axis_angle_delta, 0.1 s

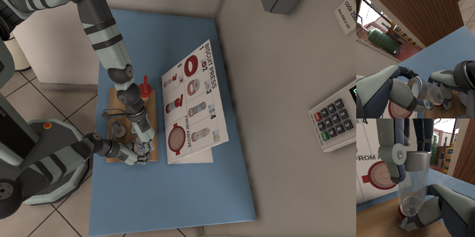R 579 90 25, 34 67 -66, 89 -45 0, 55, tips 13 1 105, 20 68 106, 6 70 105, -8 37 47. L 571 84 129, -1 0 -100, -88 47 1, 62, tips 13 -2 104, 20 -76 105, 5 -76 105, -9 -34 54. Base. Camera 650 -200 917, 1 48 -88, 91 35 20

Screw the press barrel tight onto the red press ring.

right position: 0.0 0.0 -0.1; rotation: 0.56 0.83 0.07 0.2; gripper: 4.0; thumb: 0.3 3.2 -0.3; index: -0.2 -1.7 -0.3; middle: -0.1 -1.5 -0.3; ring: 0.0 0.0 0.0
left position: 0.1 0.1 -0.1; rotation: 0.02 -0.02 1.00 24.5; gripper: 6.2; thumb: 0.0 -0.1 0.0; index: 0.0 0.0 0.0; middle: 0.1 -0.1 0.0; ring: 0.0 0.0 0.1
base: 0.0 0.0 0.0
